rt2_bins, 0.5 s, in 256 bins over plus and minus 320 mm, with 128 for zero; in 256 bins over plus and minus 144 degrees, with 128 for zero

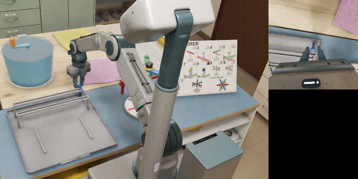R 723 16 908, -1 1 -100, 19 -98 -1, 28. Base. Camera -497 534 1901, 65 -46 -60, -51 -85 10

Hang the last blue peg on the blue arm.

0 128 128 128 128 128 128 255 128 128 128
